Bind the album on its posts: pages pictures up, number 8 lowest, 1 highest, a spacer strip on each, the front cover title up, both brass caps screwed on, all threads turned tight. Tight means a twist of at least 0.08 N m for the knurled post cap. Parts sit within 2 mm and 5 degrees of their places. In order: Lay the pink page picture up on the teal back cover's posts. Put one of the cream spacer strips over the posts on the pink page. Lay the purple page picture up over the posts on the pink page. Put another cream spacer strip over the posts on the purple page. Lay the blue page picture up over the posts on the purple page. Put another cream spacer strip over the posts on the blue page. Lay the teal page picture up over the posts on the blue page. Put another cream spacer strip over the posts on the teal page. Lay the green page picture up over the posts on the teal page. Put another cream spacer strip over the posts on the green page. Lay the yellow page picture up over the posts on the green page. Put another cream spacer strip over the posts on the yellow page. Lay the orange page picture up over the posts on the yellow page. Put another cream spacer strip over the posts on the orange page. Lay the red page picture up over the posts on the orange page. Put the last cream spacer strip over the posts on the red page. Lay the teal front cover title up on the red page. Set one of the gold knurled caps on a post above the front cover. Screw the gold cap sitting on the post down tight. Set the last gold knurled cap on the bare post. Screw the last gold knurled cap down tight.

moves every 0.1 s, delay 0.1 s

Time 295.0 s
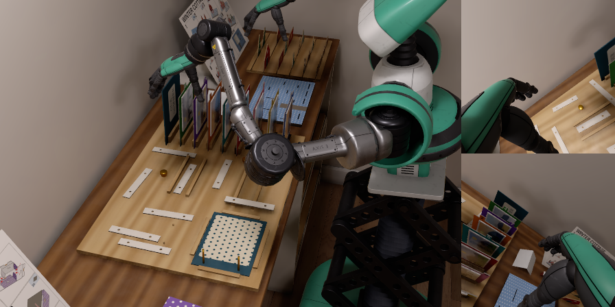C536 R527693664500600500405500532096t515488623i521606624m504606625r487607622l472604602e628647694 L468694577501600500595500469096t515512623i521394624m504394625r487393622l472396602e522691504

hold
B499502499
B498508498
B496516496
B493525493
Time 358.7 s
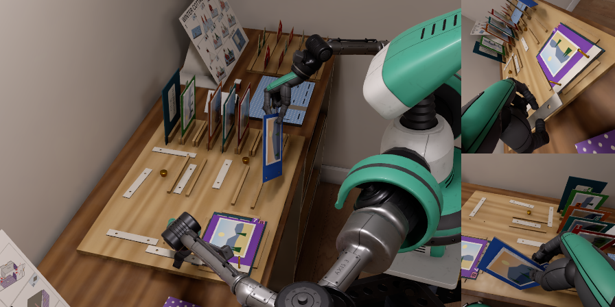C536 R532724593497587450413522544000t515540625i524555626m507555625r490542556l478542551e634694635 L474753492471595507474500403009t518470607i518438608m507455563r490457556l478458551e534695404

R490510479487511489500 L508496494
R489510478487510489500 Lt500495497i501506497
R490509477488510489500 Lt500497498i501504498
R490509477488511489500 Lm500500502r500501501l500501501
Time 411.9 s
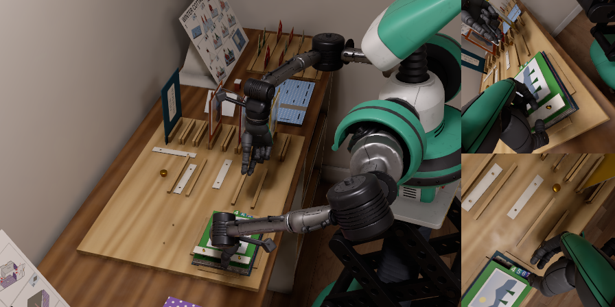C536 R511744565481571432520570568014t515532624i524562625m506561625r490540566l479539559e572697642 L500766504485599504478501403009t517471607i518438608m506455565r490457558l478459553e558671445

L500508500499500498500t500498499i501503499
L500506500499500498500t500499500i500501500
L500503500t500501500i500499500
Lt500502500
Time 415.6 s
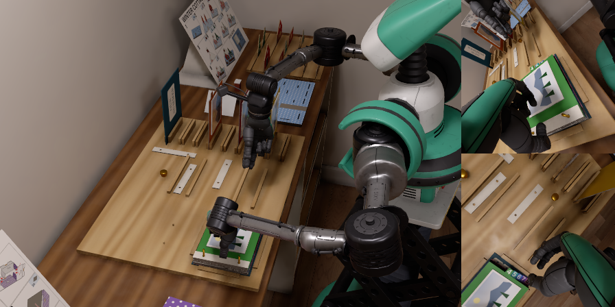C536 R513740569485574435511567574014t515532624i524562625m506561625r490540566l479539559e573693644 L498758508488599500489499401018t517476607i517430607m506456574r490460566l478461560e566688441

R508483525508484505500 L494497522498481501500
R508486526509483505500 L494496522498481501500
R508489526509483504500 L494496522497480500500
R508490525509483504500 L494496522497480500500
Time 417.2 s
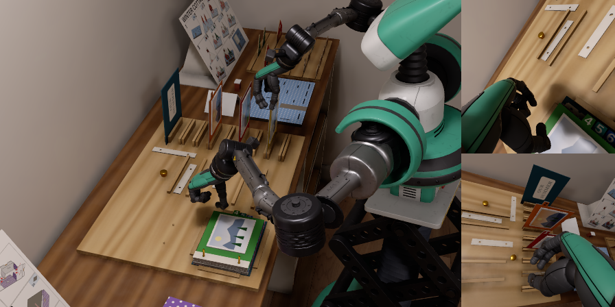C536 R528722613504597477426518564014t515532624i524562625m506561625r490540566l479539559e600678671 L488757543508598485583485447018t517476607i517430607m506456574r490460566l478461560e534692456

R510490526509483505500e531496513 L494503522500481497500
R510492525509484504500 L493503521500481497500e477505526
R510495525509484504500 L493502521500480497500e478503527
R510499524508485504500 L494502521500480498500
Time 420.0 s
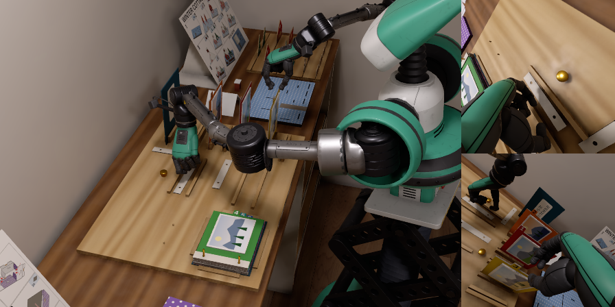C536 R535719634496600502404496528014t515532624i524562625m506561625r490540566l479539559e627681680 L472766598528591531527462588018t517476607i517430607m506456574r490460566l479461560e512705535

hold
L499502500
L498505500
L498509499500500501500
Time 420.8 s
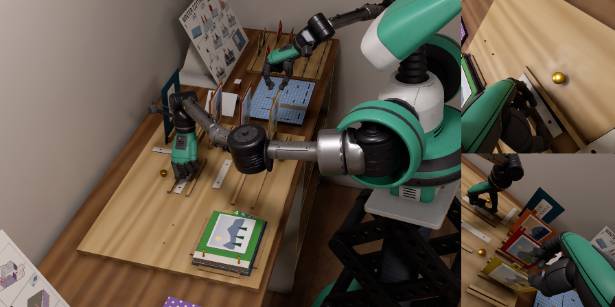C536 R535719634496600502404496528014t515532624i524562625m506561625r490540566l479539559e627681680 L471771598528591531528462588018t517476607i517430607m506456574r490460566l478461560e513707536

L500506499
L499503498
L498502495
L497502490i500499501
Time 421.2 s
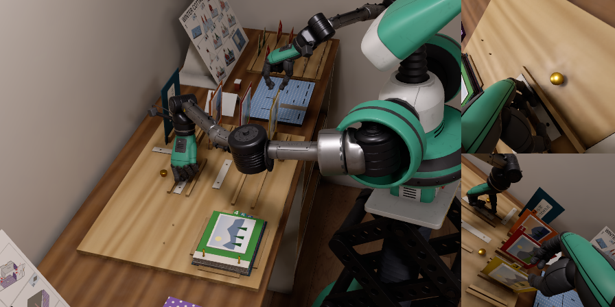C536 R535719634496600502404496528014t515532624i524562625m506561625r490540566l479539559e627681680 L470772597527591531528462588018t517476607i517431607m506456574r490460566l478461560e513707536

L496502486
L495502484i499498502
L495502483i499497502
L496502483
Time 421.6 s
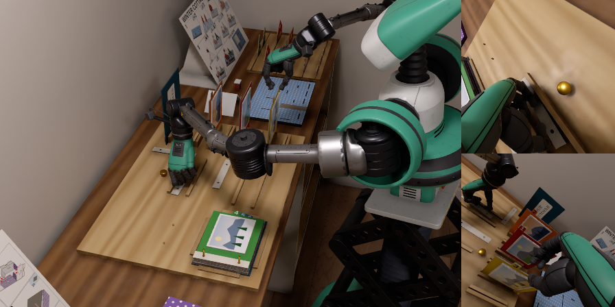C536 R535719634496600502404496528014t515532624i524562625m506561625r490540566l479539559e627681680 L469772592527591530528462588017t517476607i517432607m506456574r490460566l478461560e512707532

L495502483i499497501
L495502483
L495502483i499496501
L495502482
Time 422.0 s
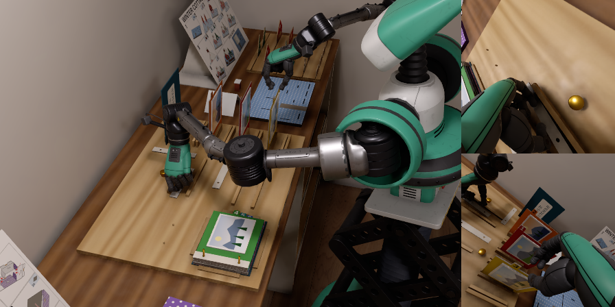C536 R535719634496600502404496528014t515532624i524562625m506561625r490540566l479539559e627681680 L467772585527591530528462588018t517476607i517431608m506456574r490460566l478461560e511708526

L496502483
L496502484
L496502486
L497500489
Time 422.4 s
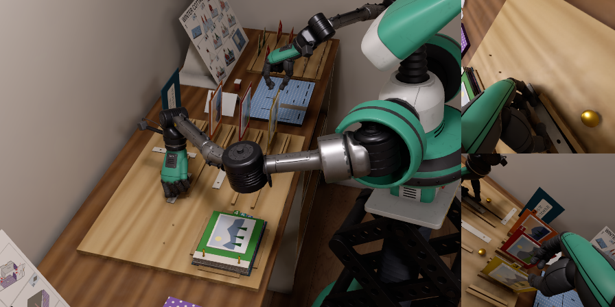C536 R535719634496600502404496528014t515532624i524562625m506561625r490540566l479539559e627681680 L465772579527591531528462588018t517476607i517431608m506456574r490460566l478461560e510708520

L498499493
hold
hold
Li500498500
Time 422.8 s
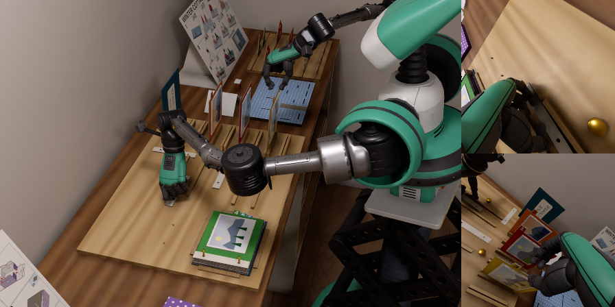C536 R535719634496600502404496528014t515532624i524562625m506561625r490540566l479539559e627681680 L464772577527591531528462588019t517476607i517429608m506456574r490460566l478461560e510708517

hold
Li500499500
hold
Li500500501
L500497500i500501500
L500492499500501501500
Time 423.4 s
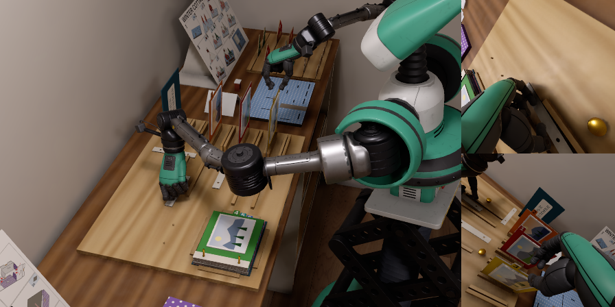C536 R535719634496600502404496528014t515532624i524562625m506561625r490540566l479539559e627681680 L464772577527591531528462588019t517476607i517428608m506456574r490460566l478461560e510708517

L500489499500505502500
L499491499499510503500i500501500e498492495
L499495499498514503500
L499498498497517504500
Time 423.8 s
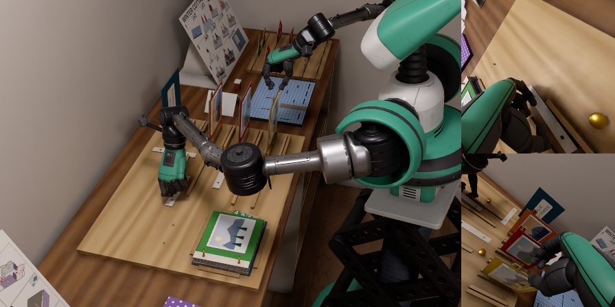C536 R535719634496600502404496528014t515532624i524562625m506561625r490540566l479539559e627681680 L464769576527592527537464585019t517476607i517429608m506456574r490460566l478461560e509706516

L499499498497519505500
L499500498498520505500
L499499498498520505500
L499499497497519505500
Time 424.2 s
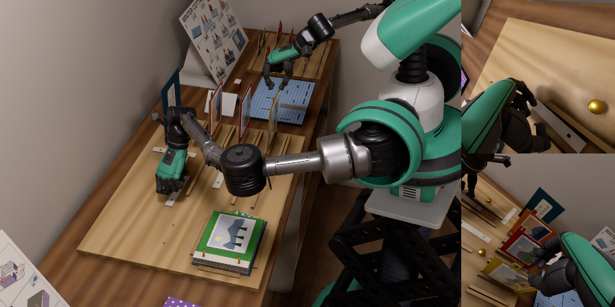C536 R535719634496600502404496528014t515532624i524562625m506561625r490540566l479539559e627681680 L463769575527595516561470573018t517476607i517430608m506456574r490460566l478461560e509705513

L500499498497519505500
L500500498498519504500
L500500498498519504500e500494489
L500500497497519505500
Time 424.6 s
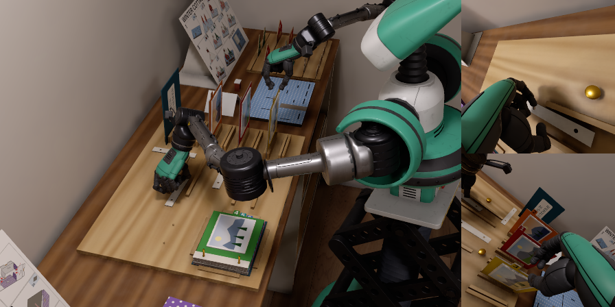C536 R535719634496600502404496528014t515532624i524562625m506561625r490540566l479539559e627681680 L463769574524597506581477554018t517476607i517430608m506456574r490460566l478461560e509704508

L500499498498519505500
L501501498498519505500
L501500497498519504500
L500500497497519504500
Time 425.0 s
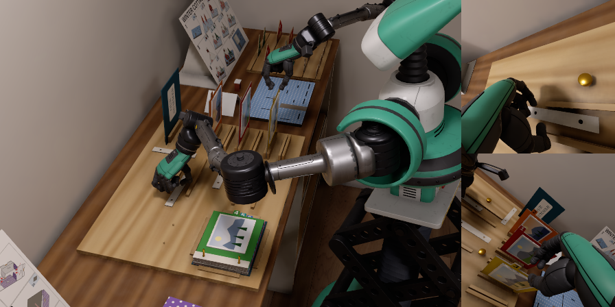C536 R535719634496600502404496528014t515532624i524562625m506561625r490540566l479539559e627681680 L463769572517599497594485530018t517476607i517430608m506456574r490460566l478461560e509702504

L500500497498519505500
L501500497498519505500
L501500497498519505500
L500500498498519505500
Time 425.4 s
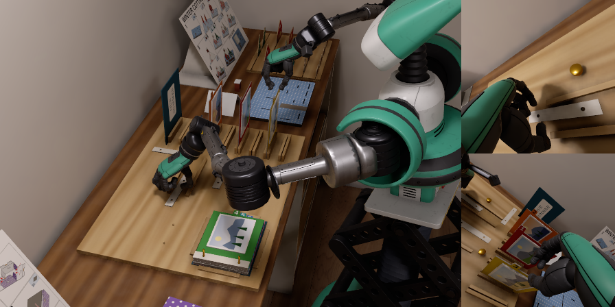C536 R535719634496600502404496528014t515532624i524562625m506561625r490540566l479539559e627681680 L462769571508599489600492504018t517476607i517430608m506456574r490460566l478461560e510701498

L500500497498518505500e502494487
L501500497498518504500
L500499498498515504500
L500499498499511503500
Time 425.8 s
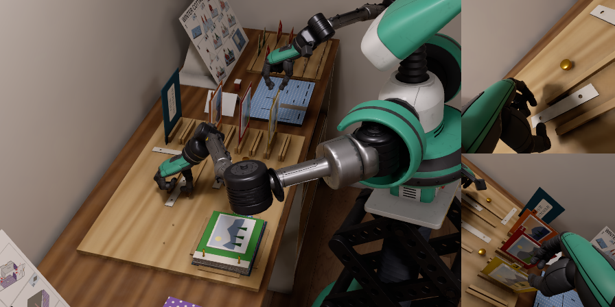C536 R535719634496600502404496528014t515532624i524562625m506561625r490540566l479539559e627681680 L462769570498599485598498478018t517476607i517430608m506456574r490460566l479461560e511700492

L500500499499506501500
hold
L500500500500501500500
hold
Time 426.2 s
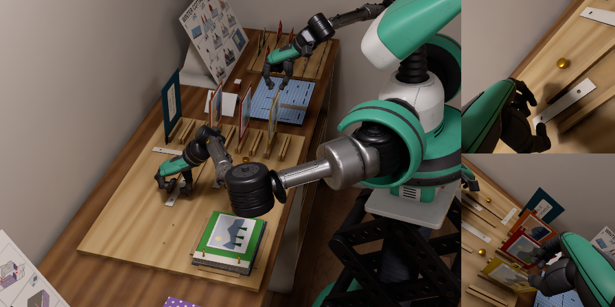C536 R535719634496600502404496528014t515532624i524562625m506561625r490540566l479539559e627681680 L462769569495599484596500471018t517476607i517430608m506456574r490460566l479461560e512699490

hold
L502498501500502500500
L503496502500505500500
L505494504500510500500
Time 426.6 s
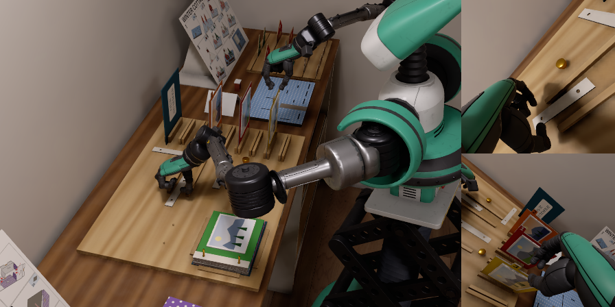C536 R535719634496600502404496528014t515532624i524562625m506561625r490540566l479539559e627681680 L462768570495599485595500468018t517476607i517430608m506456574r490460566l479461560e512699489

L506494505500515500500
L507496506500518500500
L508498506501519500500
L509500506501519500500
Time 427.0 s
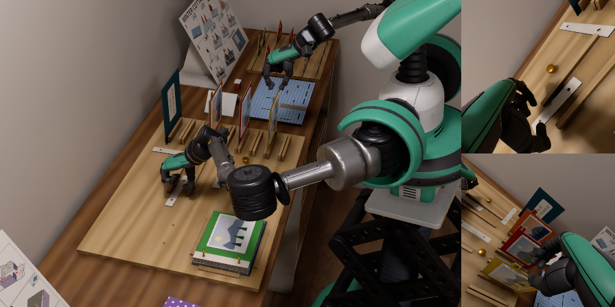C536 R535719634496600502404496528014t515532624i524562625m506561625r490540566l479539559e627681680 L465767572491599486586500448018t517476607i517430608m506456574r490460566l479461560e513698486

L508500506500519501500
L508500506500519501500
L508500506500519500500
L508500506501520500500
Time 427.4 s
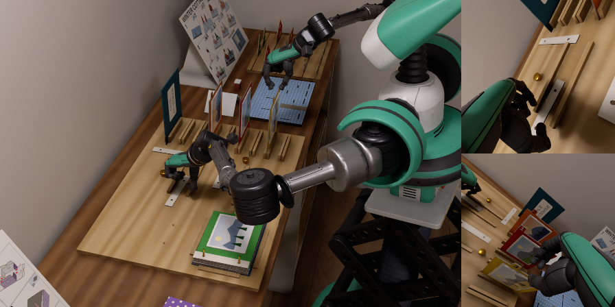C536 R535719634496600502404496528014t515532624i524562625m506561625r490540566l479539559e627681680 L468767575487599489568501427018t517476607i517430608m506456574r490460566l479461560e514698483

L508499506501519500500e501494497
L508499506500519500500
L508499507500519500500
L508501506500519500500
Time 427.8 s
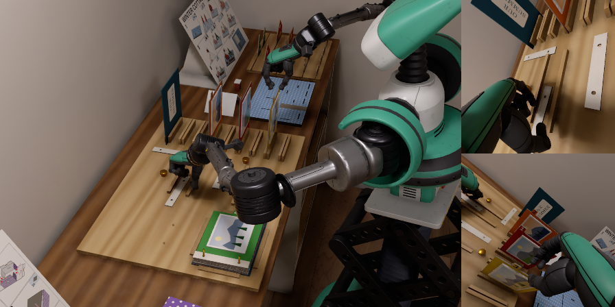C536 R535719634496600502404496528014t515532624i524562625m506561625r490540566l479539559e627681680 L471767577484599493546501411018t517476607i517430608m506456574r490460566l479461560e515696481

L507501506500519500500
L507500505500519500500
L508499506500520500500
L507499506500520500500
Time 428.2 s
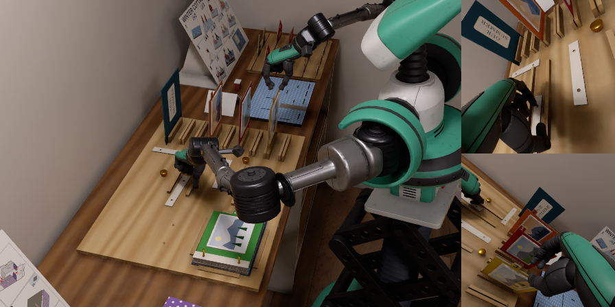C536 R535719634496600502404496528014t515532624i524562625m506561625r490540566l479539559e627681680 L474767580483599498520501402018t517476607i517430608m506456574r490460566l479461560e514696482

L507500506500519500500
L507500505500519500500
L508500506500520500500
L507500506500520500500
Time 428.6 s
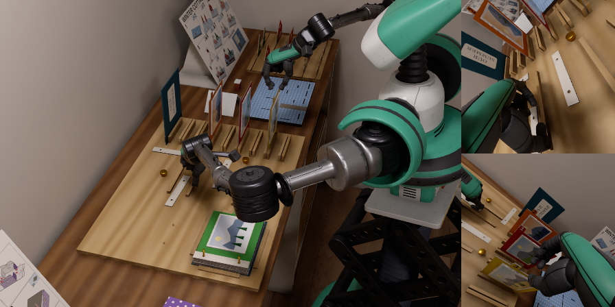C536 R535719634496600502404496528014t515532624i524562625m506561625r490540566l479539559e627681680 L477767583483599503492501400018t517476607i517430608m506456574r490460566l479461560e514697484

L507500506500519500500
L507499506500519501500
L508500506500520501500e496503512
L507500506500520500500e495502514
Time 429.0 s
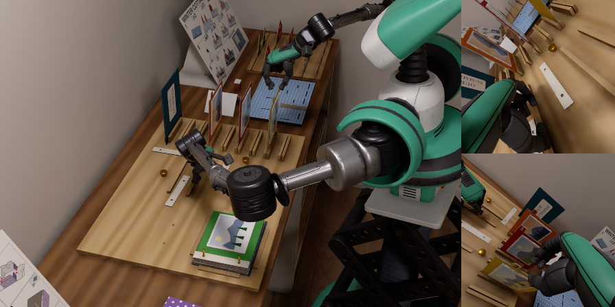C536 R535719634496600502404496528014t515532624i524562625m506561625r490540566l479539559e627681680 L480767585484598507465501406018t517476607i517430608m506456574r490460566l479461560e513700487

L507500506500519500500
L507500507500519500500
L507499507500519500500
L507499506500519500500
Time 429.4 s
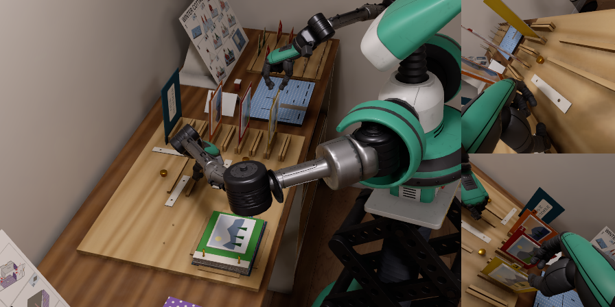C536 R535719634496600502404496528014t515532624i524562625m506561625r490540566l479539559e627681680 L483767589486598512440502420018t517476607i517430608m506456574r490460566l479461560e511701493

L507500506500519501500
L507500507499519501500
L507500507499519500500
L507499507500519500500
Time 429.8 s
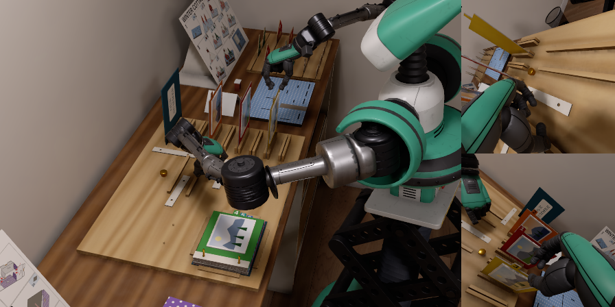C536 R535719634496600502404496528014t515532624i524562625m506561625r490540566l479539559e627681680 L486767591489598515421501439018t517476607i517430608m506456574r490460566l479461560e509703500

L507499507500519500500e498499522
L507500507500519501500e498498523
L506499507500519501500e498497524
L507500506499519500500e500501524
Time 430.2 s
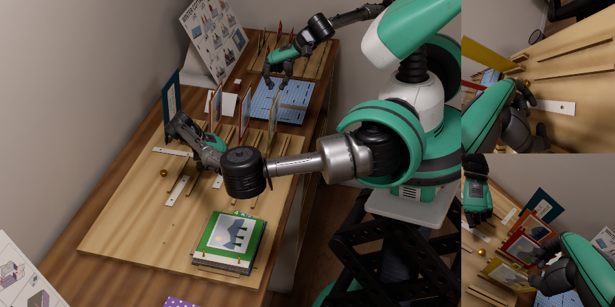C536 R535719634496600502404496528014t515532624i524562625m506561625r490540566l479539559e627681680 L489767594493598518407500463018t517476607i517430608m506456574r490460566l479461560e509703509

L507500506499519500500e501501524
L507500507500519500500
L507500507500519501500
L507499507499519501500
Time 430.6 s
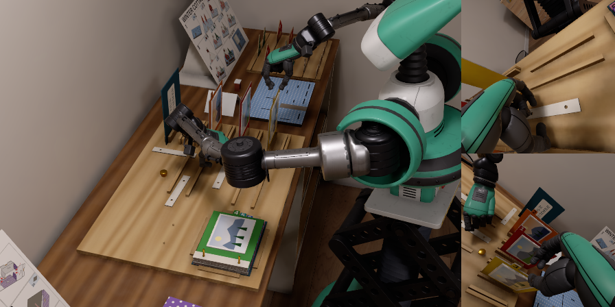C536 R535719634496600502404496528014t515532624i524562625m506561625r490540566l479539559e627681680 L492767597499598519400500490018t517476607i517430608m506456574r490460566l479461560e509703519

L506499507499519501500
L506499507500519500500
L506500506500517500500
L505500505500513500500
